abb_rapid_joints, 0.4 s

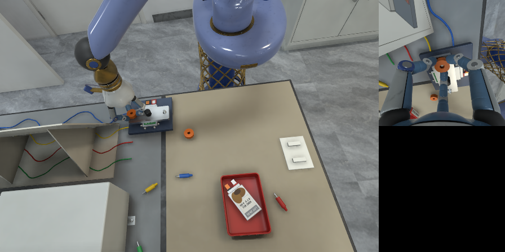R joints 21 46 -40 97 37 51 147, 378 -376 52, 0 -1 -100, -72 69 0, 25, tips 0 -20 145, 20 6 145, -15 15 145. Torso joints 533. Base. Camera 773 -142 620, -49 -7 -87, 6 99 -12
MoveAbsJ [21.5,46.3,-40.0,96.8,36.6,50.5,146.8], vmax, fine, tool0;
g_MoveTo 25.4;
Set_thumb [0.0,-20.1,144.9];
Set_index [19.9,6.5,145.3];
Set_middle [-15.2,14.5,145.1];
Set_torso [533.2];
Set_base [0.0,0.0,0.0];

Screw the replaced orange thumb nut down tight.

MoveAbsJ [19.3,47.7,-43.6,96.6,39.8,52.3,160.9], vmax, fine, tool0;
g_MoveTo 10.2;
Set_thumb [0.0,-3.0,136.2];
Set_index [-8.9,2.0,130.2];
Set_middle [3.0,-7.6,130.1];
